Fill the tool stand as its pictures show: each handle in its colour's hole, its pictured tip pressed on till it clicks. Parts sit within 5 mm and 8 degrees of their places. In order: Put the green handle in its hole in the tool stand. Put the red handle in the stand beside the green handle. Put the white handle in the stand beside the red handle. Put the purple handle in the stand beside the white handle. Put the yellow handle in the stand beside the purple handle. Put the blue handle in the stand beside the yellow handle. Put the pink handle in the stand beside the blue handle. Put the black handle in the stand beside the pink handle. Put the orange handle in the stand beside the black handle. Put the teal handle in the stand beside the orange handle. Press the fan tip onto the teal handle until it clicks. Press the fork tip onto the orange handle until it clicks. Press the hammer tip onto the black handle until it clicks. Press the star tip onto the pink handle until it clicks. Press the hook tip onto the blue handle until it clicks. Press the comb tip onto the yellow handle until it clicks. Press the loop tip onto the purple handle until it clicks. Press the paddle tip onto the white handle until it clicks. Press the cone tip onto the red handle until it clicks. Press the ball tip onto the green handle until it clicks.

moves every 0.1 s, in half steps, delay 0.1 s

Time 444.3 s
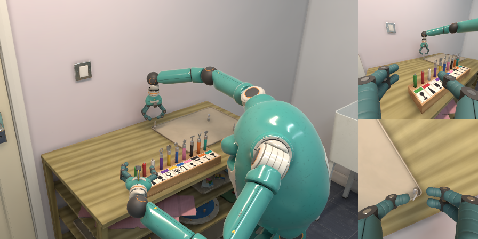C527 R472729703501600499401500485029t500476630i512522631m488523631e543659683 L465700538493506600600507507080t500549645i512452647m488452647e534711445

R500512520502512501500
R500506510
hold
hold
hold
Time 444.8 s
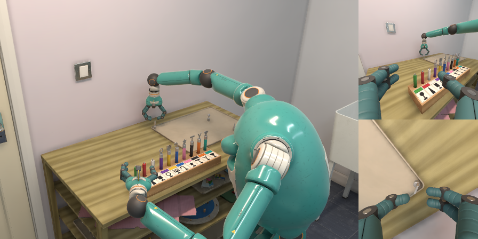C527 R472731707500600500400500493029t500476630i512522631m488523631e542661682 L465700538493506600600507507080t500549645i512452647m488452647e534711445

R501500498
R504504495
R505516494
R505528494
R504536495
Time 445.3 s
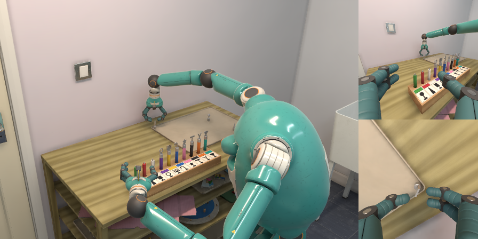C527 R473735706500600500400500493029t500476630i512522631m488523631e543662683 L465700538493505600600507507080t500549645i512452647m488452647e534711445

R502538497500498500500
R501534498
R500528500
R500518500
R500508500
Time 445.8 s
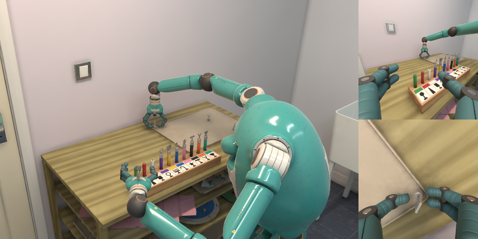C527 R473743705500600500400500492029t500476630i512522631m488523631e542666682 L465700538493506600600507507080t500549645i512452647m488452647e534711445

R500504500
hold
Rt500500499
hold
Rt500506500i500496500m500496500
Ri500495500m500495500
Ri500495500
Rt500503500i500498500m500496501
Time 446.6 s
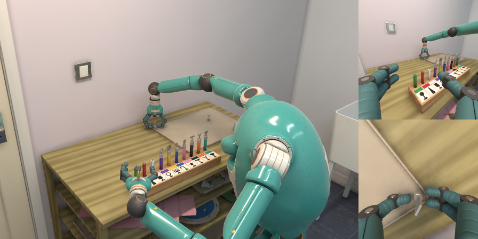C527 R473743705500600500400500492021t500481630i512519631m488519630e542666682 L465700538493505600600507507080t500549645i512452647m488452647e534711445

Rt500502500i500500499m500496501
Rt500503500m500496501
Rt500503499m500495500
Rt500504499m500495500
hold
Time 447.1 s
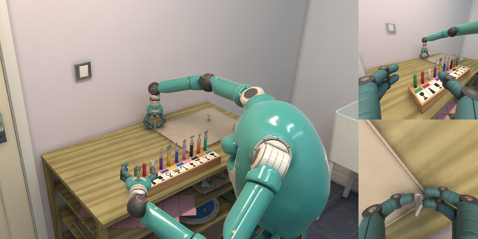C527 R473743705500600500400500492015t500485630i512520630m488513630e542666682 L465700538493505600600507507080t500549645i512452647m488452647e534711445

Rt500503500
R500500500t500498500m500500501
Rt500500499i500498500m500499500
Rt500502498i500496499m500497499
Rt500504497i500496498m500497498
